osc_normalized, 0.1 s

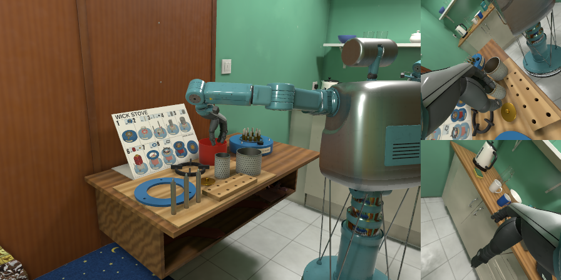R 423 -521 283, 0 0 -100, 88 -48 0, 96, tips 15 -12 123, 21 106 124, 4 106 125. L 56 669 206, 0 0 -100, -64 77 0, 30, tips 15 -24 124, 21 -69 126, 4 -70 125. Base. Camera -1010 933 538, 94 -21 -29, -21 -98 2

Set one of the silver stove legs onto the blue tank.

[0.000, 0.000, 0.000, 0.000, 0.000, 0.000, -1.00, 0.000, 0.000, 0.000, 0.000, 0.000, 0.000, 0.000, 0.000, 0.000, -0.063, 0.062, -0.005, 0.004, 0.002, 0.120, 0.37, 0.000, 0.000, 0.000, 0.000, 0.000, 0.000, 0.000, 0.000, 0.000, 0.000, 0.000, 0.000]
